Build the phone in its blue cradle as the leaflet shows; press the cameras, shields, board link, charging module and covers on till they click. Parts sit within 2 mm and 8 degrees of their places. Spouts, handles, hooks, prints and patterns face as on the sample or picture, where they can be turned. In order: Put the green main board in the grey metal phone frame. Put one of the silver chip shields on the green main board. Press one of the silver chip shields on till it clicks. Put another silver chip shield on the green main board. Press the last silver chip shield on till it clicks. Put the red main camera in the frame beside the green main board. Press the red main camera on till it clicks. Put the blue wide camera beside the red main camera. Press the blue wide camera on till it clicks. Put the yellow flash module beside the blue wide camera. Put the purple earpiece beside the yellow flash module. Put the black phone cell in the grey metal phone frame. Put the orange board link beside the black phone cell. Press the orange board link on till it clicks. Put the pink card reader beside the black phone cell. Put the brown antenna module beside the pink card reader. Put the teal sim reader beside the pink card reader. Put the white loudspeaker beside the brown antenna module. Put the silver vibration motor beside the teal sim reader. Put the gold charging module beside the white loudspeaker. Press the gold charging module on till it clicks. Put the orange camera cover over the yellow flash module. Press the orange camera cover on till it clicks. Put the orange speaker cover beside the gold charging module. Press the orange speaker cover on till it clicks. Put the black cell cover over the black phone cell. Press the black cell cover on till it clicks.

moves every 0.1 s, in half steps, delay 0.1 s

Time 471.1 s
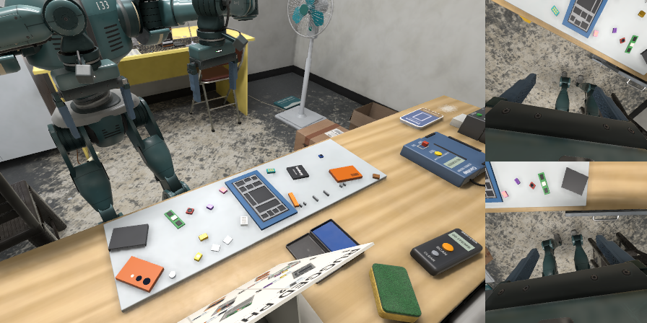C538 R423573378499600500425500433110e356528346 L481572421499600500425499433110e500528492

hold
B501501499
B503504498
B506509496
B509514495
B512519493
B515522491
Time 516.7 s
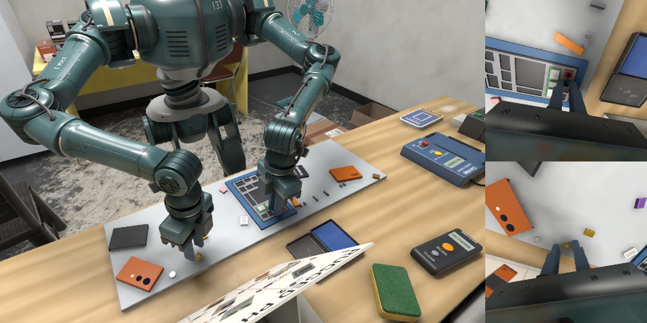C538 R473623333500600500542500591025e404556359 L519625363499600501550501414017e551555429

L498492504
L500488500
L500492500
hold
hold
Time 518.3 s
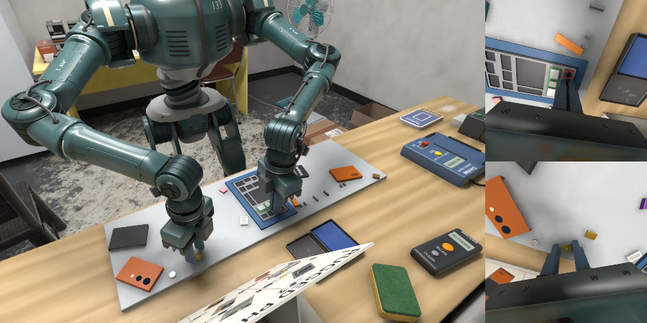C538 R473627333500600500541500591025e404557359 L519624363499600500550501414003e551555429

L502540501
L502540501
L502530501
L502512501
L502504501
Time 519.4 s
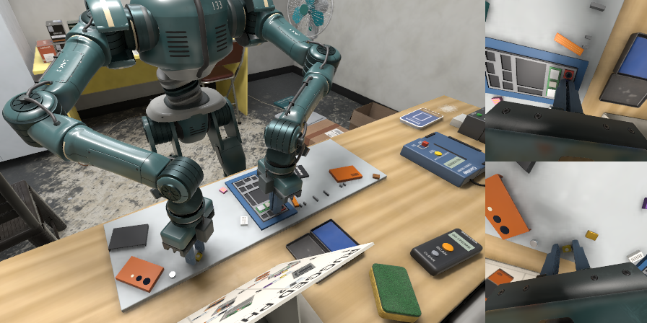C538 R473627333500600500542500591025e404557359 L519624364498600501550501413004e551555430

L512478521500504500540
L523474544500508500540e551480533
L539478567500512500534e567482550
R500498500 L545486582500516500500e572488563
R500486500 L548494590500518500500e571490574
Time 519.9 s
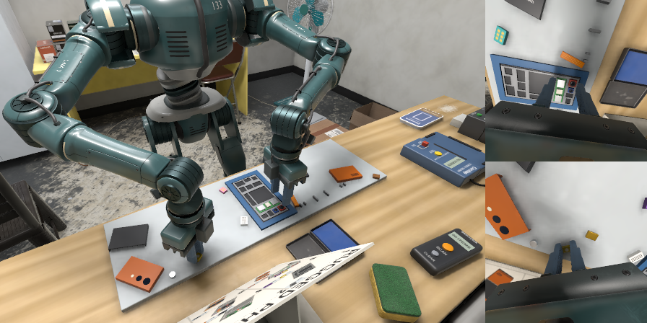C538 R473627333500600500542500591016e404557359 L524619372499600500546501411044e561552436

R502474501500498500500 L549498592500518500500
R514470509502490501500 L549504592502516501500
R528476520503482499500 L546512589502516501500
R544480528503474499500 L538518574502514501500
R552486534503466499500 L528520553502510501500
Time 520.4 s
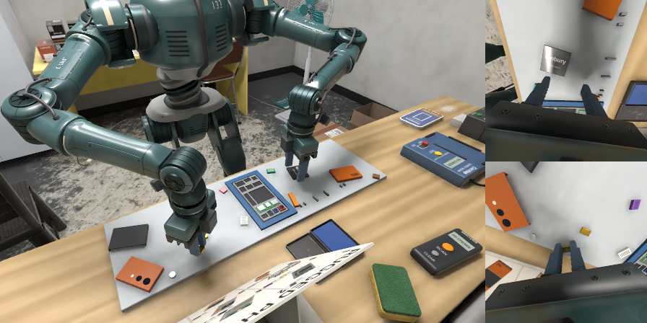C538 R477622335500600501533499594016e407555359 L537620398499600500530500405060e579551461

R557490538503464499500 L514514527
R557494538503464499500
R555494538503464499500 L500502500501500498500
R555498538504464500500
R556500536504462500500
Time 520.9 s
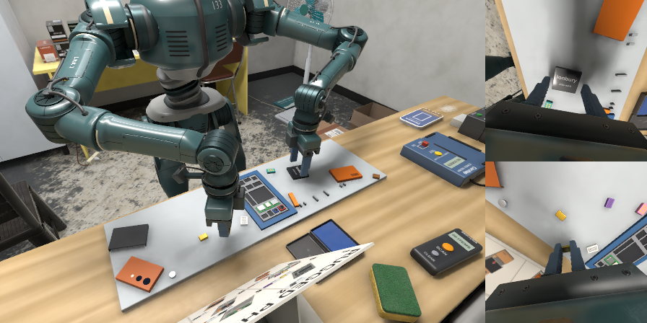C538 R490619344500600503504497600016e417555359 L540622403499600500527500404060e580551464

R556502536503462499500
R555504538503464499500
R555506538504464500500
R557508538504464502500
R554510535502466501500
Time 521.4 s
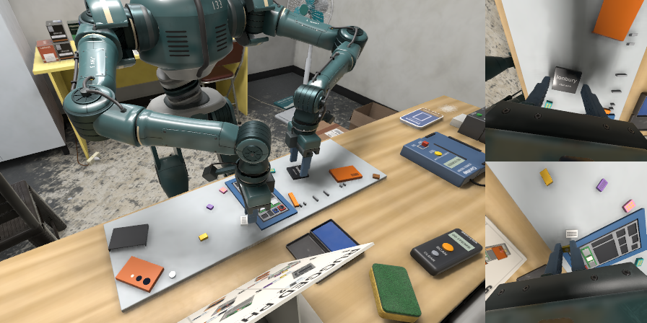C538 R505620354498600507471493595016e432555362 L540622403500600500527500404060e580551464

R543512530502472501500
R532514522502478501500
R517512510
hold
R500500500
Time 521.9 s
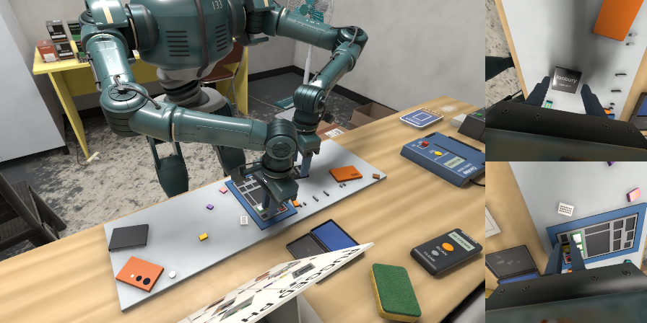C538 R515623361495600508450491586016e444556367 L540622403499600500527500404060e580551464

hold
R500502500
R500506500501500498500
R500512500504500497500
R500512500
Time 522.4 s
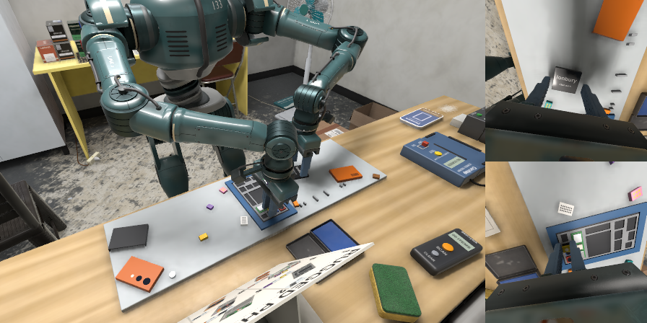C538 R515624361496600508450491586016e443557367 L540622403499600500527500404060e580551464

R500510500
R500506500
R500506500
hold
hold
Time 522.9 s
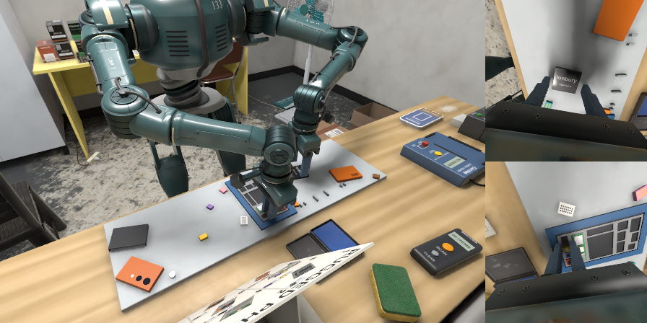C538 R515626361496600509450490586016e443558367 L540622403499600500527500404060e580551464

hold
R500502500500500500510
R500502500500500500503
R500500500
R500492500
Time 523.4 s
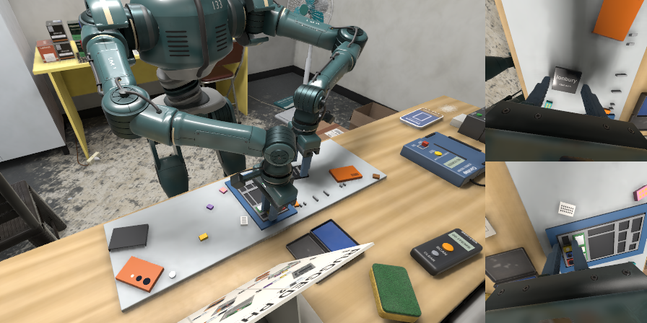C538 R515626361496599509450490586018e444558367 L540622403499600500527500404060e580551464

R497484501500502500500
R488480501498510499500
R476480504498520499500
R464484505498530499500
R458490509498534499500
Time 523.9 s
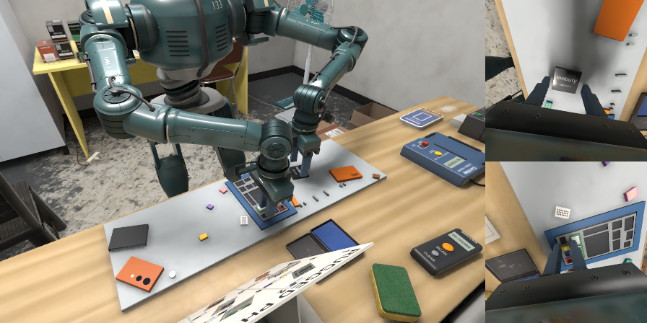C538 R511622362498600509459491591019e437557364 L540622403499600500527500404060e580551464

R455494510497536501500
R457494511497536501500
R458494509497536501500
R456498508497536501500
R456500508497536501500
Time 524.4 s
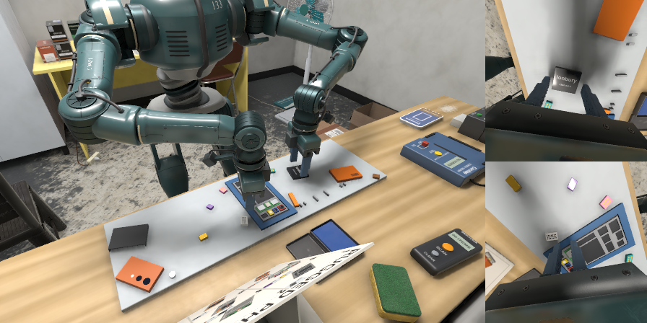C538 R500620364500600506490494599019e424557360 L540622403499600500527500404060e580551464

R455500510497536501500
R455502510497536501500
R455504510497536501500
R458504509497536501500
R458504509496536503500
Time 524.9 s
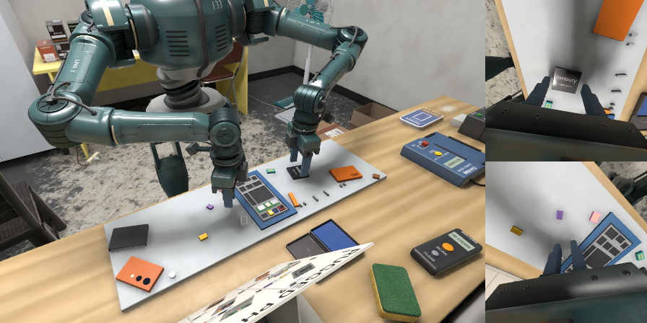C538 R489620366501600503520497598019e414558359 L540622403499600500527500404060e580551464

R455508510498536504500
R458510509499534502500
R466512506497526501500
R478512505497518501500
R490508502499510502500
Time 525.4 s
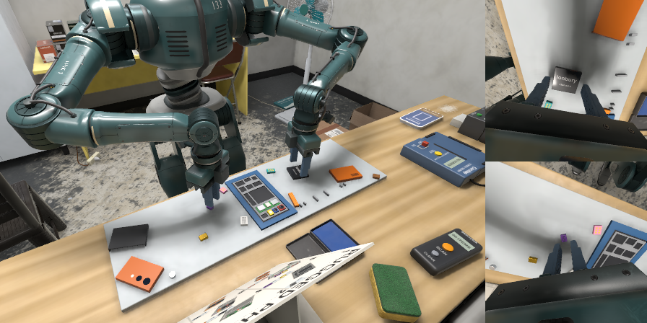C538 R478623369500600500550500587019e403560360 L540622403499600500527500404060e580551464

R497502501
hold
hold
R500508500
R500518500
R500522500
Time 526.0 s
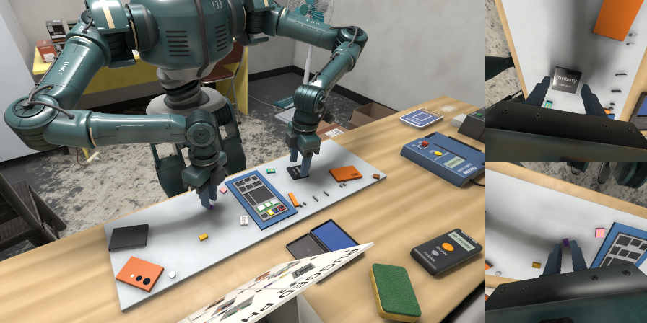C538 R477624369500600500552500585019e403560360 L540622403499600500527500404060e580551464

R500518500
R500510500
R500504500
hold
hold
R500500500500500500489
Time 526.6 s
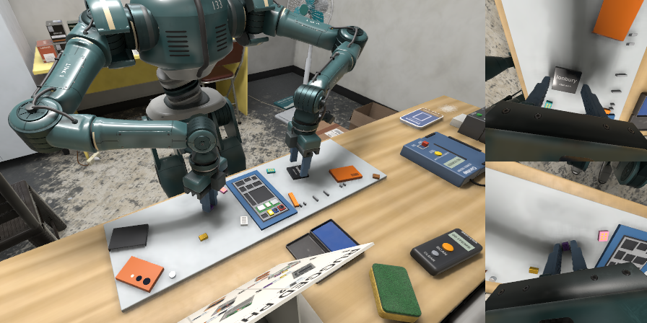C538 R477627369500600500552500585019e403562361 L540622403499600500527500404060e580551464

hold
hold
hold
R500498500
R500486500
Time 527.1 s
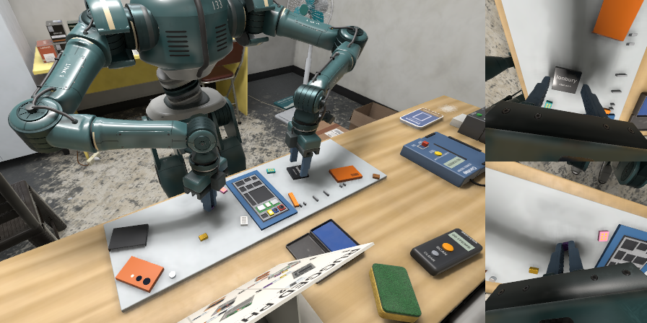C538 R477627369500600500552500585011e403562361 L540622403499600500527500404060e580551464

R503474499500498500500
R511472496500490500500
R520480494500482500500
R530486492500474500500
R537488491500468500500e537486493
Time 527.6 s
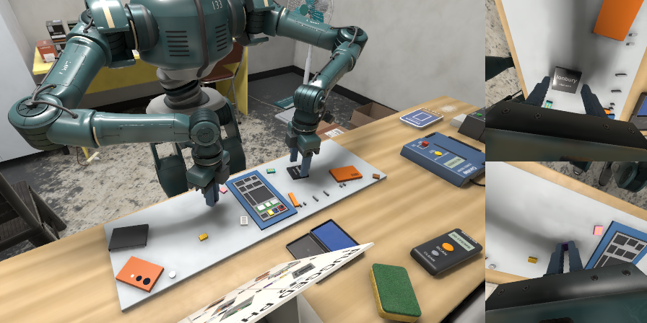C538 R481622368500600500542500591011e407559360 L540622403500600500527500404060e580551464

R540492490500464500500
R541494489500464500500
R541494489500464500500
R540496490501464498500
R540498490501464498500
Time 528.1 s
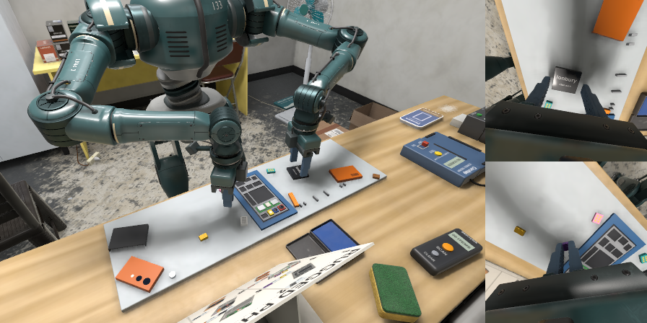C538 R492620365500600501510499599011e417557359 L540622403500600500527500404060e580552464

R541500489498464499500
R543500489498464499500
R540502490500464500500
R540504490500464500500
R540506490500464500500
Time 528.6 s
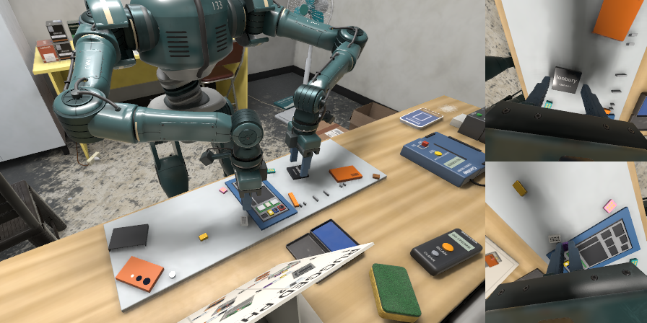C538 R502620363500600501480499598011e426556360 L540622403500600500527500404060e580552464

R540506490500464500500
R538508489500466500500
R533510491498472499500
R523512493498478499500
R511508496
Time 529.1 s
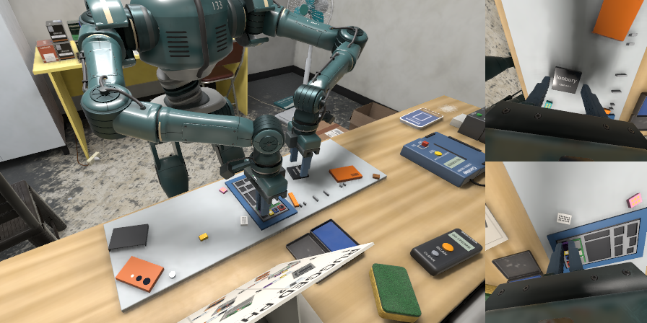C538 R512623360500600500451500587011e438556364 L540622403499600500527500404060e580552464

R503504499
hold
hold
R500506500501500498500 L500508500
R500512500504500497500 L500518500e499500497
R500512500 L500522500
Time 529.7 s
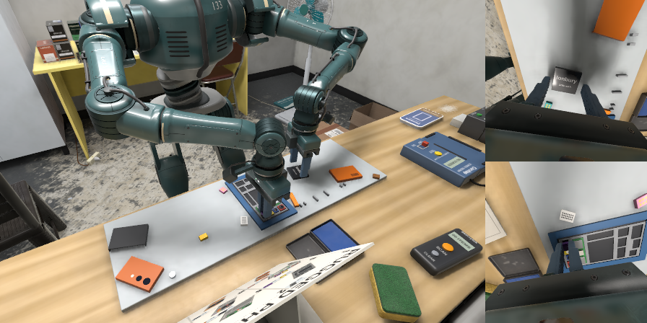C538 R512624360500600500450500587011e438556364 L540623403499600500527500404060e580552464

R500510500501500498500 L501516498
R500508500 L500510500
R500506500
R500504500
hold
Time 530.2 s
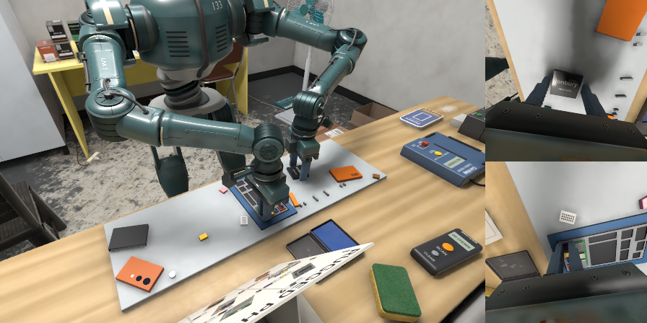C538 R512626360501600501450500587011e437558364 L540626403499600500527500404060e579553463

hold
R500502500500500500510 L500500500500500500485
R500502500500500500503
hold
hold
hold
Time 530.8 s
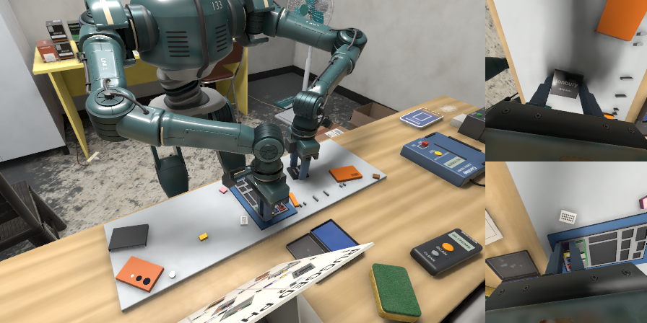C538 R512626360501600501450500587014e437558364 L540626403499600500527500404052e579553463

hold
R500496500 L500488500
R500486500 L500470500
R486476502500498500500 L500466500500524500500
R460472505500494500500 L502480501500566500500
R432474507500488500500 L500494500500596500500
